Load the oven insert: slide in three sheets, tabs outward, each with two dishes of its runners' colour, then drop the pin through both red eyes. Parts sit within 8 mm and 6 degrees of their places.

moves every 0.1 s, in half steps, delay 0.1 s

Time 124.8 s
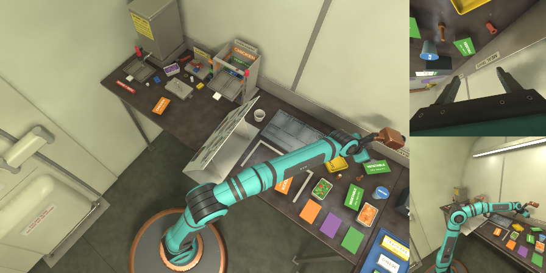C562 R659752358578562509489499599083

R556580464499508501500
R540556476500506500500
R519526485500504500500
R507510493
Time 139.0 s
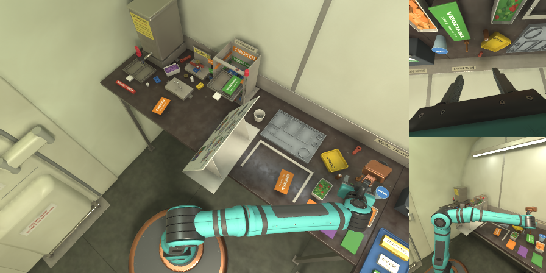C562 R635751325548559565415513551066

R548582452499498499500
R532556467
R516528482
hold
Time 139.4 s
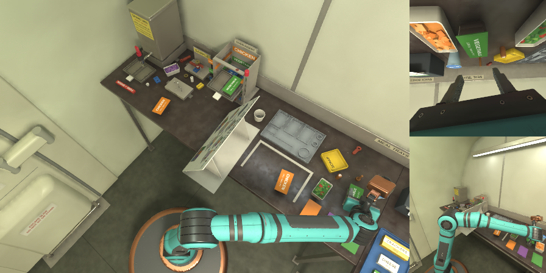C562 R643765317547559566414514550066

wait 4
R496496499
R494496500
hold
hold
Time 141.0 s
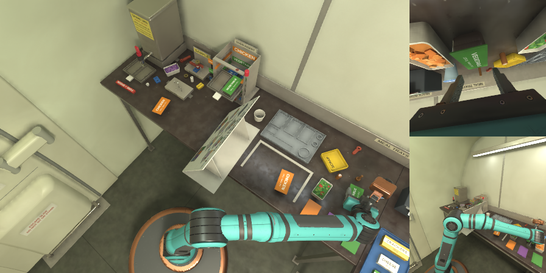C562 R644775321540561568414501550066

R497532500
R497528500500500500500
R497524500
R499516499
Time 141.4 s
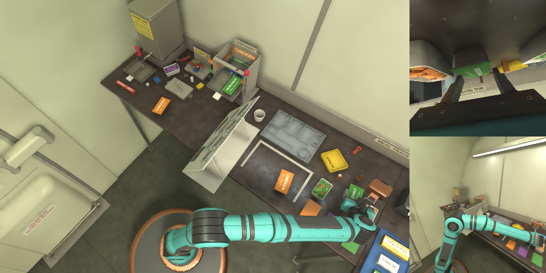C562 R644781321540561568414500550066

hold
hold
R497496500500500500487
hold
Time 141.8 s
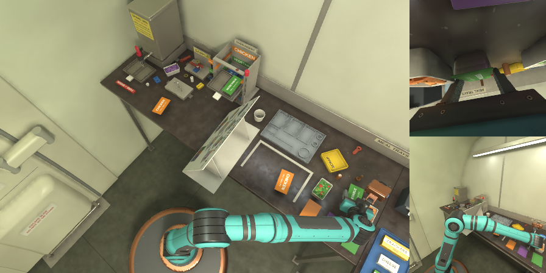C562 R644782321540561568414500550060

hold
hold
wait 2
R497466497
R496434499
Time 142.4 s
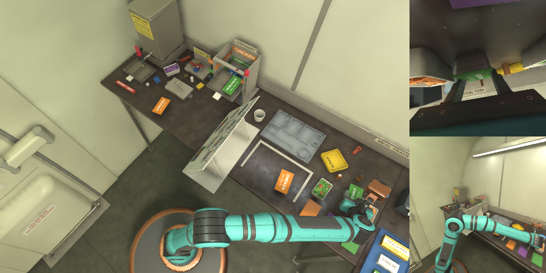C562 R644782321539562568414500550056

R493398502
R484384510
R462376528501502499500
R438374549
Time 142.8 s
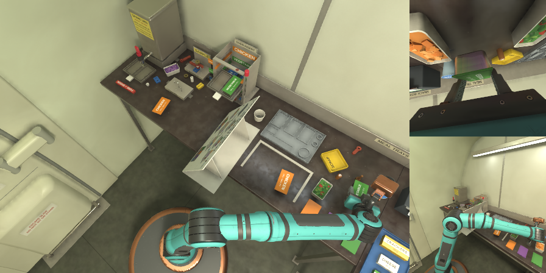C562 R643767322539562568413500550056

R419374564
R411372571501502499500
R409372572503502497500
R408372571504504498500
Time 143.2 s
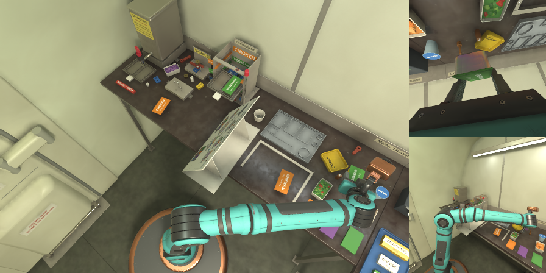C562 R631747332541561568414500551056

R407372572
R405374574504502498500
R401380578503502497500
R397386580
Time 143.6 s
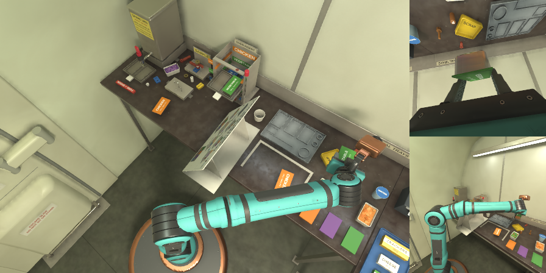C562 R616726345543560568415500553056

R392396586503502497500
R388406590504502498500
R381418595504504498500
R377430597504504498500
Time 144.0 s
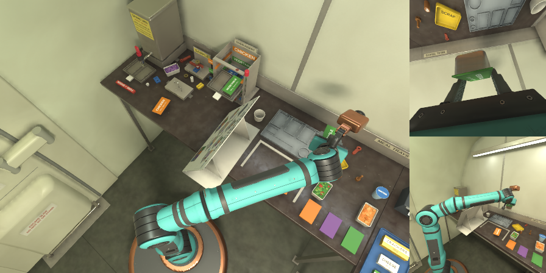C562 R598709360544558568416500554056

R372442600504504498500
R370454601504504498500
R369468606504504498500
R368480604
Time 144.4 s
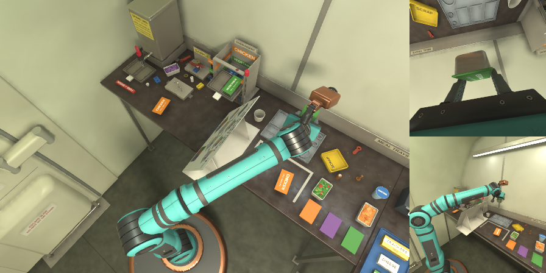C562 R577700377547557568418500557056

R366492606504502496500
R366502606504502496500
R366512606505504497500
R369522606
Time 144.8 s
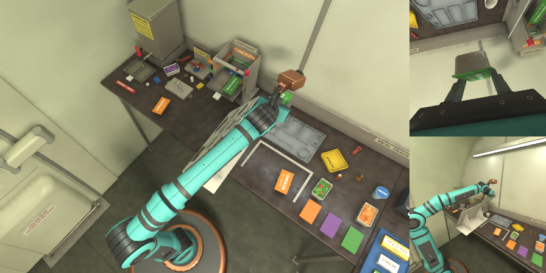C562 R555699395550554568419501559056

R372534603504502498500
R373544601504502498500
R374554600
R379564598503502500500
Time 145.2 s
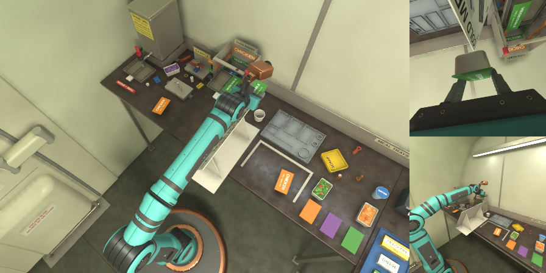C562 R534705412552552568420500560056

R381576595501502499500
R387584592501502499500
R389592589503502500500
R393598584503502500500
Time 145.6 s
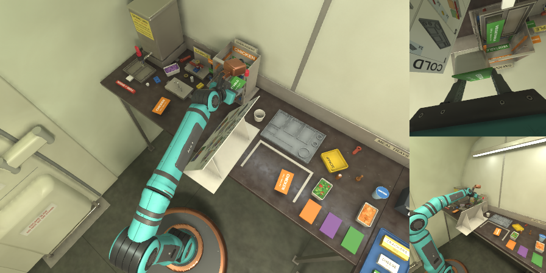C562 R514718428553551567421501562056

R395602583
R396604581503502500500
R403598577
R412588569
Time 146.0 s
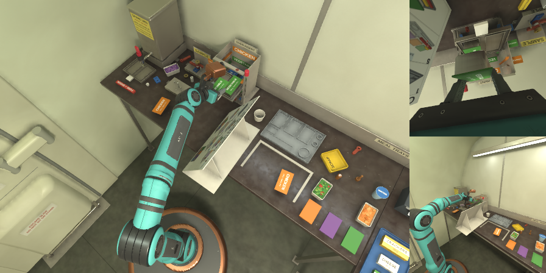C562 R497736443555550567422500563056

R431568554501500499500
R451546537
R473524519
R489508506
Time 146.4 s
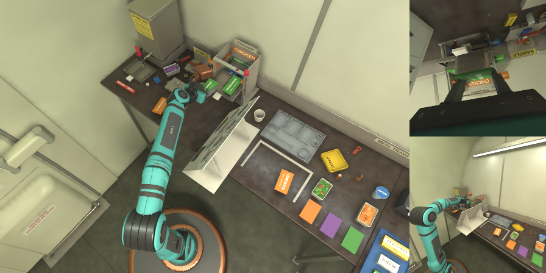C562 R486747452555549567423500563056

hold
hold
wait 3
R501498496
hold
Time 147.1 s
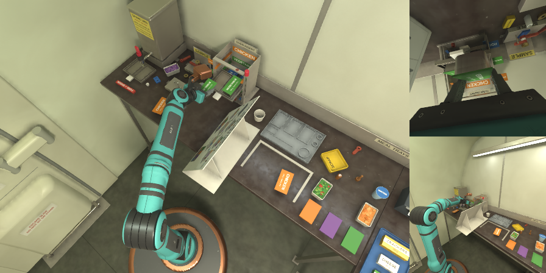C562 R485748453555549567422500563056

hold
R503496497
hold
hold
hold
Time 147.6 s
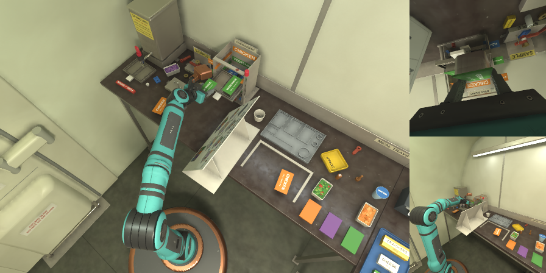C562 R485748453555549567422500563056

R511506512
R524516530
R540526549499500501500
R549526557497500503500
R550516558495500506500
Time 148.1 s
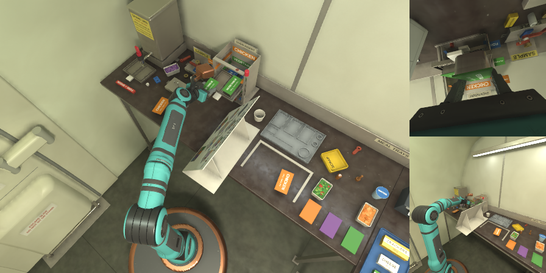C562 R488751457555549567422500563056

R549504557492500506500
R547498555491500508500
R544494550491500508500
R537494543
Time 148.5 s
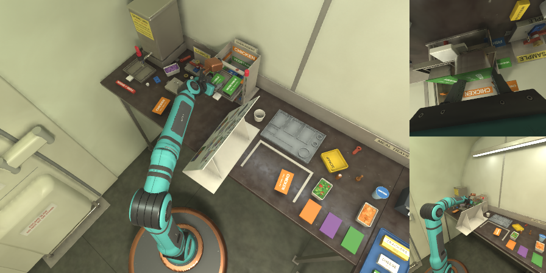C562 R497753467553554565422500563056

R529494531
R518496519503500497500
R510500509509500492500
R506504502512500489500
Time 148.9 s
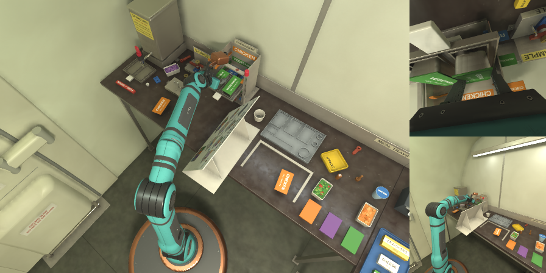C562 R502753473552557564422500563056

R501506499514500491500
R500504497509500492500
R497502497505500497510
R499498499
